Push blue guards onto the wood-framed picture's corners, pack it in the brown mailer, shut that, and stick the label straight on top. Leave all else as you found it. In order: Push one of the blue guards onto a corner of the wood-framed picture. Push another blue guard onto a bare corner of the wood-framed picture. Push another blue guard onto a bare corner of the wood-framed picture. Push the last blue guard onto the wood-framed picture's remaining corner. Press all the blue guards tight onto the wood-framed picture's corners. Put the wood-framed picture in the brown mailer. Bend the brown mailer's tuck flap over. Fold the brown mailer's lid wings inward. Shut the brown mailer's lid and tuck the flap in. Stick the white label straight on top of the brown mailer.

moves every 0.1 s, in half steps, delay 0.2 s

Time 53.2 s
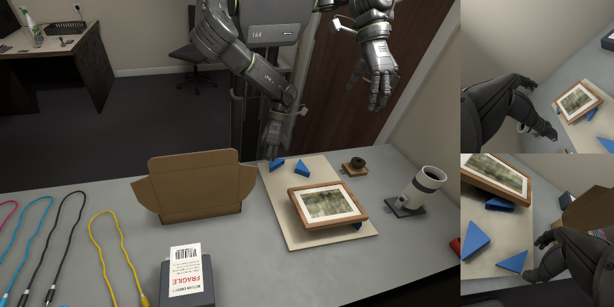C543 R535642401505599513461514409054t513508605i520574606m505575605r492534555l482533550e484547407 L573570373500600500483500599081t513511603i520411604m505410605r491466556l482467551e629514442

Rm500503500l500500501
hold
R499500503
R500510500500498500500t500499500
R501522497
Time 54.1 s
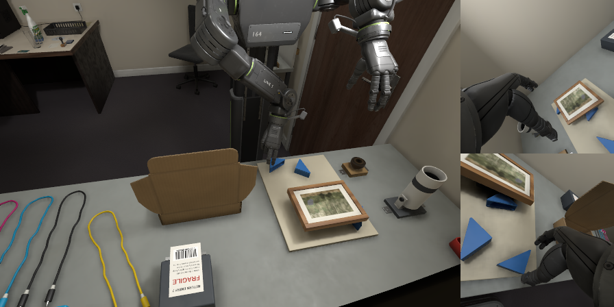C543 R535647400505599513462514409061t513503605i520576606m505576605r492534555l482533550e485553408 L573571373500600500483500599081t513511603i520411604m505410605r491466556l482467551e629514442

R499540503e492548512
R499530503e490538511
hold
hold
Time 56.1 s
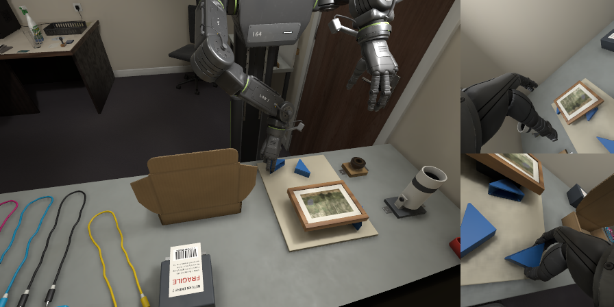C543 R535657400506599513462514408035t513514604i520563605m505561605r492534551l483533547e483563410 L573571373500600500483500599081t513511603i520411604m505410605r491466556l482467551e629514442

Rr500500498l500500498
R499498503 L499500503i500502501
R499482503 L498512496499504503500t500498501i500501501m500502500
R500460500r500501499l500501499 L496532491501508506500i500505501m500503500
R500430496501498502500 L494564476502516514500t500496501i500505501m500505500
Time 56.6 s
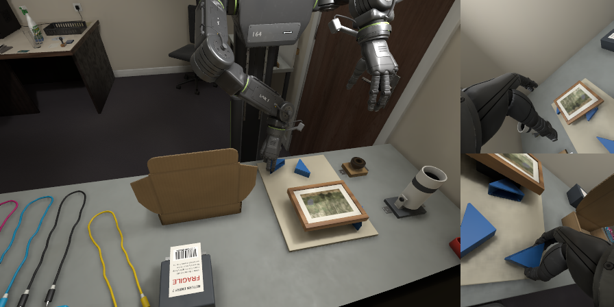C543 R535656400505599513462514408035t513514604i520562605m505561605r492534549l482533544e482563410 L573571373500600500483500599081t513511603i520412605m505410605r491466556l482467551e629515442

R500408489502496504500e488428483 L491594465501524522500t500494501i500503500m500505500
R499402477503490507500e501408482 L490618456500530526500t500493501i500500499m500505500
R500412459507486512500t501513498i499495500m500496499r500501499l500501499e513402485 L490630452499532529500t500494500i500500498m500505500
R500440430510478518500e525422491 L489634450499534529500t500496500i501503498m500505500
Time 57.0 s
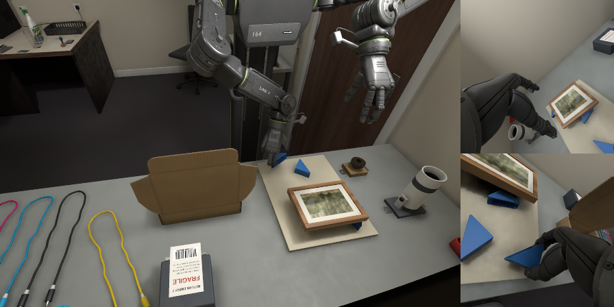C543 R535644399504599514464514408035t513514604i520561605m505560605r492535548l482534544e480552408 L571582368491600502494498600075t513505605i519420607m505416605r491466556l482467551e630525440

R501468406512472523500e527458497 L488634448499534529500t500497500m500505500
R500488389514466527500e524504500 L488634448499532529500t500497500i500501499m500504500
R499500387514466527500 L488632448499530527500t500496500
R496518406512470523500 L489624455498526525500t500486500i499506501m500507500r500500498l501500498
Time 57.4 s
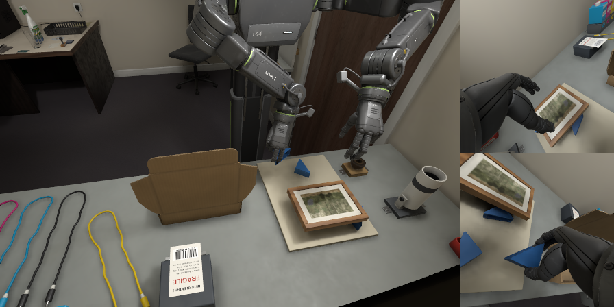C543 R535635386491598519475516405034t513514604i520561605m505560605r492535547l482535543e484543407 L569605359476597507514497599065t513500605i520424605m505422605r491466556l482467551e627543436

R496532430507476517500e535548506 L491616465498522520500t500498500i500502500m500501500r500500499l500500499
R498538460505484511500e524554509 L495600478498516516500t500502500i501500500
R498534481502490506500e517546508 L495586489498512512500i501497500r500500501l500500501
R498522494e507534506 L496562495i500498500
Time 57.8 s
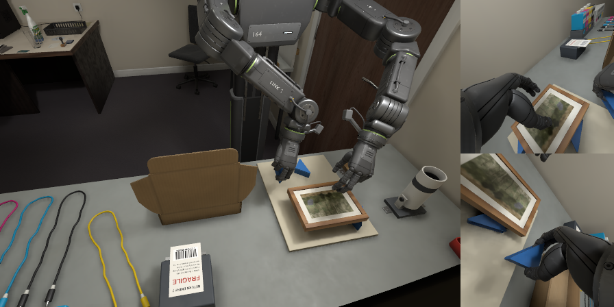C543 R534638370475594523489521403034t513514604i520561605m505560605r492535547l482535543e489550407 L567626351464592512530500595053t513492605i519426606m505426605r491466555l482467549e614564434

R497510499498498501500t500511498i499496499m501497499r499501499 L496542500500504504500
Rt500509499i499497500m501498500 L497520503
Rr500501500
hold
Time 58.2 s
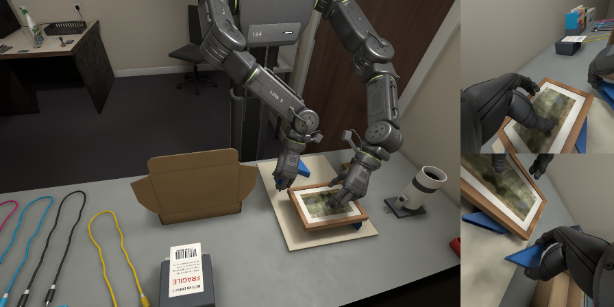C543 R534642368472593523491522403035t513514604i520561605m505560605r492536547l482535543e490553408 L567637349460591513534501594060t513497605i520424606m505424605r492466556l482467550e604572434

hold
hold
hold
R501502497504502505500t500507499l500500501 L499508503
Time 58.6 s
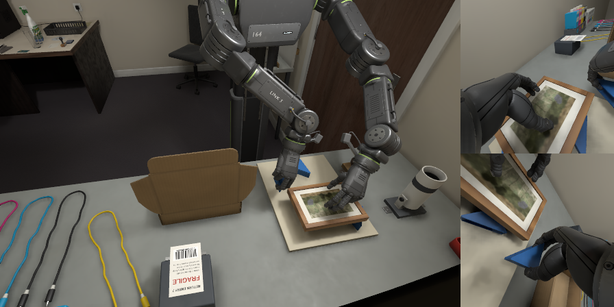C543 R534642368472593523491521403035t513514605i520562605m505561605r492536547l482535543e490553408 L567638349460591513534501594060t513497605i520424606m505424605r492466556l482467550e603572434

R502506495508504509500t500506499i499497499r500499501 L500520504
R506510493512506512500t500505499m500498499 L498524505
R506510493512506512500i499498500m500499500r500499502l501499501 L499520507
R508508492l501499501 L497512508e452500495
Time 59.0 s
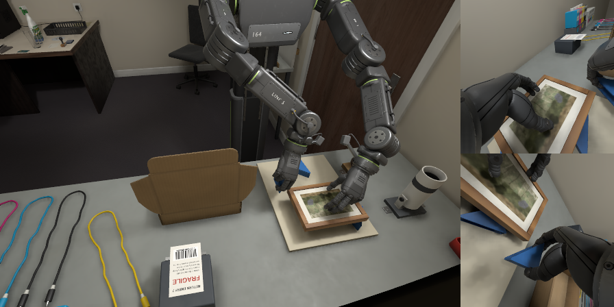C543 R534643367469591527489525404035t513513604i520562605m505560605r492536548l481535543e494556409 L567640349460591513534501594060t513497605i520424606m505424605r492466556l482467550e598573433

R504506489504502505500l501499502 L500506509e463498496
R505504487r500500501 Le477498497
R504504483
R503504486 Lm499499501
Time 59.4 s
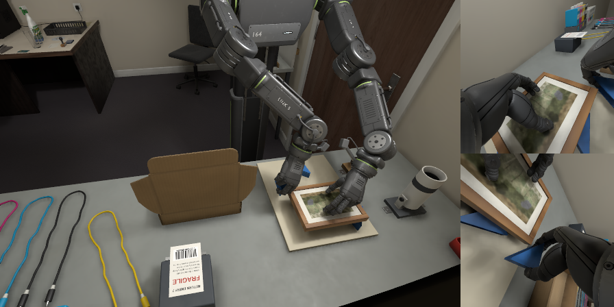C543 R536644366466589532486528405036t513513604i520563605m505561606r492535550l482534545e499559411 L567642349460591513534502594061t513497605i520424606m506424605r492466556l482467550e592573432

R501506493499500498500
R501506497497500497500
R499506498494500492500 L498500510
R498506496489500485500
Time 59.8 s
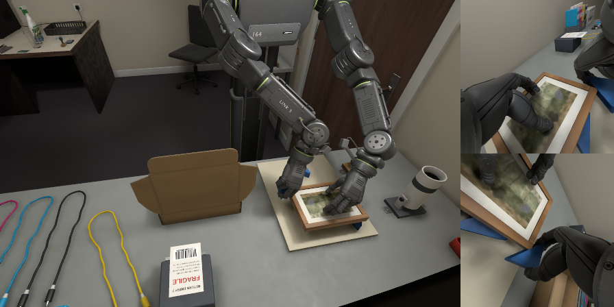C543 R536645363466589531486528405036t512513604i520563606m505561606r492535550l482534546e501561412 L567642349460591513534502594061t513497605i520424606m506424605r492466556l482467550e591573432

R498504496484500479500 Le498500501
R498502494483500477500e455498491
R499500492484500479500
R501500487489500485500 Lm499499502
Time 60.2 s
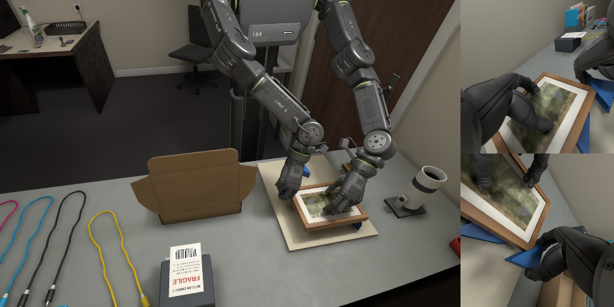C543 R537646362476594524488522403036t512513604i520562605m504560606r492535550l482534546e495560410 L567642349460591512534502594061t513497605i520424606m506424605r492466556l482467550e591573432

R504498483493500490500
R504498483
R504498483
R502498488 Lm498499501
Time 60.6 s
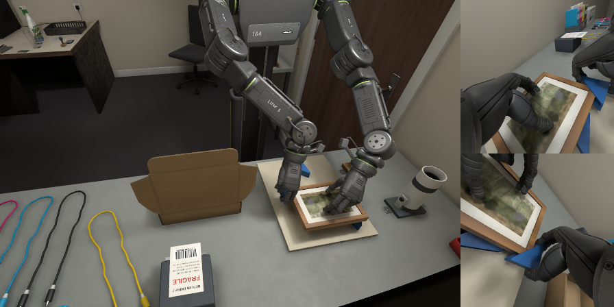C543 R537646359483597519490518402036t512513604i520563606m504560606r492535550l482534546e492560410 L567642349460591512534503594061t513497605i520424606m506424606r492466556l482467550e591572432

hold
hold
hold
R500498500t501504500
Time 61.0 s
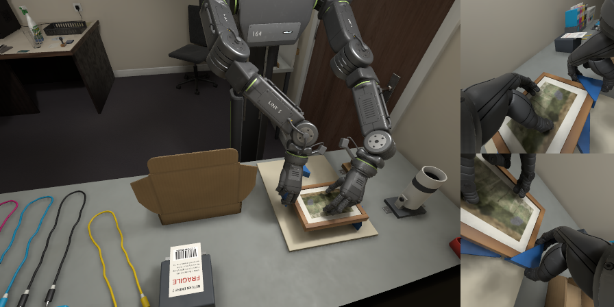C543 R538646358483597519490518402036t512513604i520563606m504560606r492535550l482534546e493561410 L567642349460591512534503594061t513497605i520424606m505424606r492466556l482467550e591572432

R501498497t500501500i500499500
R500500496t500499500i500501500m500501500 Lm498498501
R500500496t500499500i500502500m500502500 Lm498498500
R500498496t500499500i500503500m500503500
R498498494498504496500t500498500i500503500m500504500 Lm499498500
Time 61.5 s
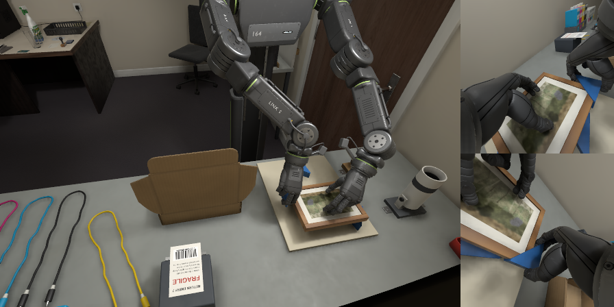C543 R538646357483597519490518402039t512511604i520563606m504561606r492535550l482534546e494561411 L567642349460591512534503594061t513497605i520424606m505424606r492466556l482467550e591572432

R491498495495520483500t500496500i500507500m500508500r500500501l500500501
R481498497490538467500t501490500i500511500m500513500r500499502
R472498501486550454500t501487500i500514500m501514500r500499504l500499502
R466500506486554452500t501499500i500497500m501496500r500499505l500499504
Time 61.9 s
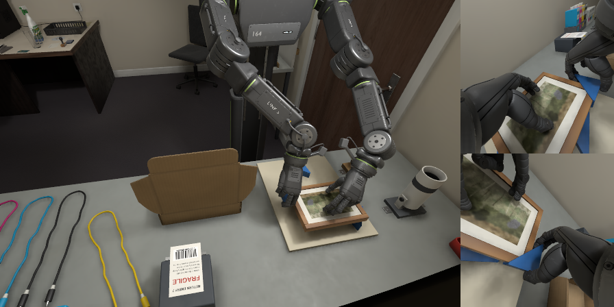C543 R537646356493598518482516403052t512505604i520570606m504569606r492535551l482533546e491561410 L567642349460591512534502594061t513497605i520424606m505423605r492466556l482467550e590572432

R474500516488546457500t500509500i499495500m501494499r500499503l500500503
R485500522490536467500t500501500i500501500m500499500l500500502
R494500522492528473500t500502500i500500499m500499500
R497502519494526476500t500503500i500497500m500496500 Lm499499502
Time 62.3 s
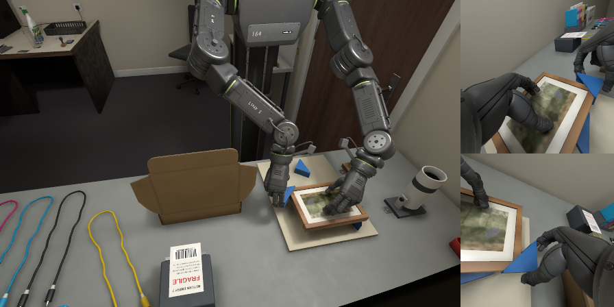C543 R534646357523597508460517410053t513505605i520571606m505569605r492534555l482533550e477562410 L566642349460591512534502594061t513497605i520424606m505424605r492466556l482467550e591572432

R498502516494526476500t500510500i500492500m500495500e476508506
R501502513493524479500i500495500m500496500
R512500508496516486500t500503500i500497500
R523500503t500499500
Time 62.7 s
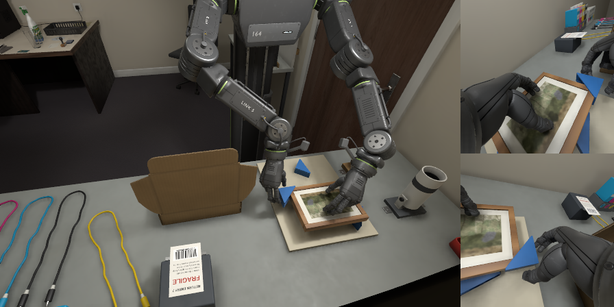C543 R534646360537593500449520417044t513511605i520567606m505566606r492534555l482533550e472563411 L567642349460591512534503594061t513497605i520424606m505424605r492466556l482467550e591572432

R529500501499502498500t500504499i500496499m500497499r500500499l500500499
R529500501t500501500i500499500m500500499r500500501l501500500 Lm499498501
R524500500t500503500i500498500m500499500r499500500
R522498501t501504500i500497500m500497500r500501499l500500499
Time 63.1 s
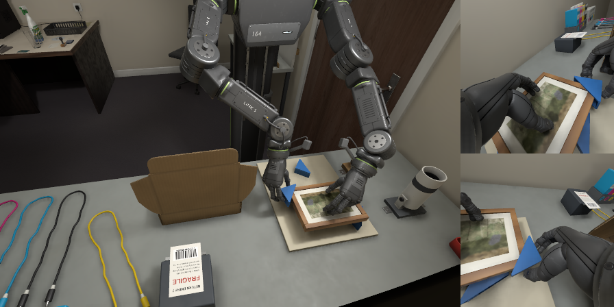C543 R538647360539592498446521418039t512513604i520564605m505564605r492534555l482533549e475565411 L567642349460591512534503594061t513497605i520424606m505424606r492466556l482467550e591572432

R515498500i500497500r500500498
R511498500t501503500i500498500r500500498l500500498
R509500496t501502500r500500498l500501499
R506500493t501503500i500497500
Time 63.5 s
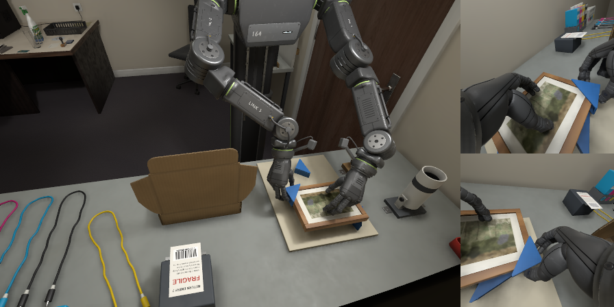C543 R541646360539592497446521418038t512513605i519564605m505561605r492534554l482533548e477565411 L567642349460591512534503594061t513497605i520424606m505424606r492466556l482467550e591572432

Rt501501500
Ri501499500r500500501 Lm499498500
R497500503t501501500i501500500
R492500508t501500500i500501500m500501500r500500501 Lm500499500
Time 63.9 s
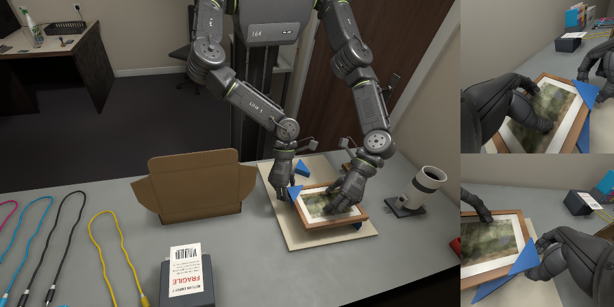C543 R541646360539592498446521418037t511512605i519562605m505561605r492534552l482534548e478565411 L567642349460591512534503594061t513497605i520424606m505423605r492466556l482467550e591572432

R492500508t500499500i500502500m500502500r500500499 L499502507
Rt500498500i500503500m500503500r500500499
Rt500497500i500505500m500506500r500500501l500499501
R499498503t501498500m500506500l500500501 Lm499499501
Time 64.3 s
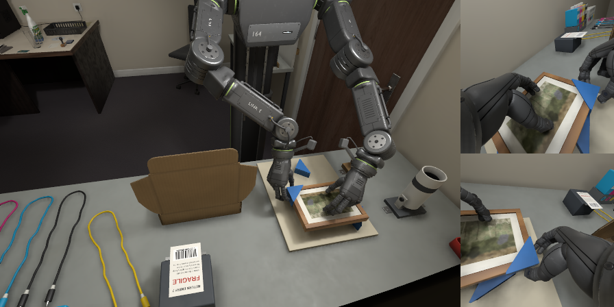C543 R540647360539592498446521418039t511512605i519564605m505563605r492534553l482534548e476565411 L567642349460591512534502594061t513497605i520424606m506424605r492466556l482467550e591572432

hold
R499496503t501499500i501502500m500503500r500500502l500500501 L499500507e510502502
R494490507500498500500t501494500i501507500m500507500 L498492505e530504504
R490478513501494502500t500493500i501508500m500507500 L499482507e556502508
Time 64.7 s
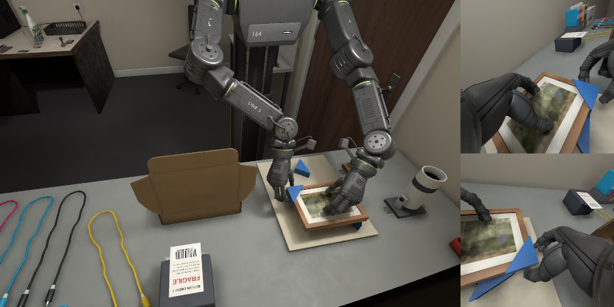C543 R540646361539592498446521418046t512510605i519568605m505569605r492534554l482533549e476565411 L567642349460591512534502594061t513497605i520424606m506424605r492466556l482467550e591572432

R496450521500482504500t500494500i500506500l501500501e474462491 L500464509
R510426528497466508500e475444487 L500446509
R526432539495450513500e484444487 L500434511m500501500
R538458547494438516500e502462490 L500432509
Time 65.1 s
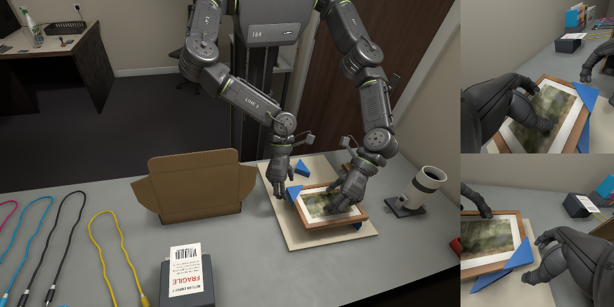C543 R539640363537593500454519413060t512503605i520576606m505575605r492534556l482533550e472560410 L566638349460591513534501594061t513497605i520424606m505423606r492466556l482467550e603572433

R543484553495430518500e512474493 L501452506
R545494554495426518500e521482493 L500474504
R546498556495426518500e525482493
R544498557495426518500e525478493
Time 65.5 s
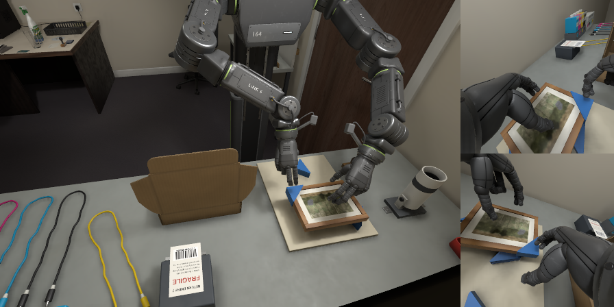C543 R546635372526596509489512401060t512503605i520576606m505575605r492534556l482533550e472554408 L566629350460591513534501594061t513497605i520424606m505424606r492466556l482467550e611567434

R545498559495428518500e536476493
R545498559495426518500
R545498559495426519500
R544502557495428519500
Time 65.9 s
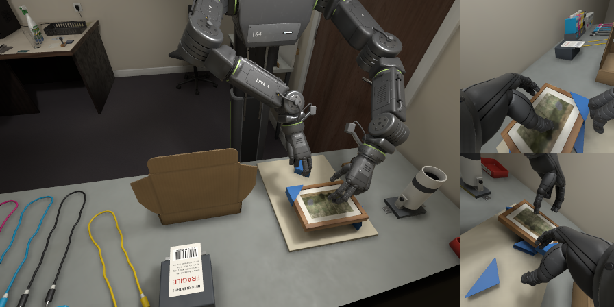C543 R553634381509599514531510406060t512503605i520576606m505575605r492534556l482533550e478549407 L566629349460591513534501594061t513497605i520424606m505424606r492466556l482467550e611567434

R540514552496436517500e541502500
R534530542497444512500e532530504
R522540532498460510500e512550508
R513538520498472505500e504552509
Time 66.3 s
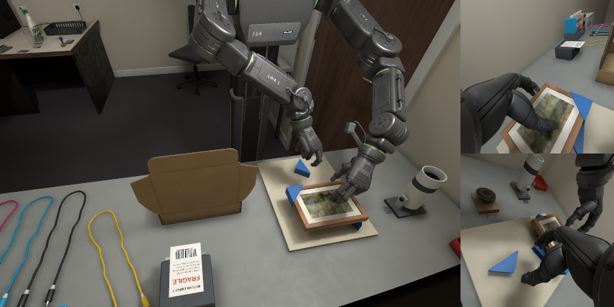C543 R560637390494599512565513425060t512503605i520576606m505575605r492534556l482533550e484549407 L566629350460591513534501594061t513497605i520424606m505424606r492466556l482467550e611567434

R505528511
hold
hold
hold
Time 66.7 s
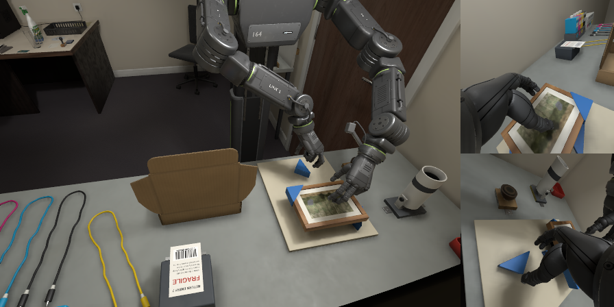C543 R562642393490599510573514433060t512503605i520576606m505575605r492534556l482533550e485556408 L566629349460591513534501594061t513497605i520424606m505424606r492466556l482467550e611567434

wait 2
L498496505
L497496508
hold
L499496507
